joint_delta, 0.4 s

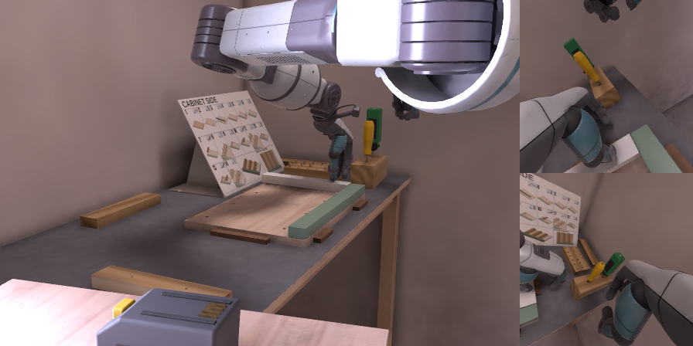R joints 118 77 -97 126 54 -78 77, 626 -388 1064, 0 0 -100, 92 -40 0, 5, tips 24 40 133, 26 77 136, 9 54 93. L joints 111 9 -108 82 82 -39 17, 727 -236 913, -2 4 -100, -48 88 4, 45, tips 20 -26 153, 30 -91 154, 6 -92 155. Torso joints 485. Base. Camera -450 855 1259, 80 -56 -21, -57 -82 0

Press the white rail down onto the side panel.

R502498502494503501496501t500499500i500501499m500500499 L480506490499461539516503t506503502i500500500m500500500 T498 B500500500
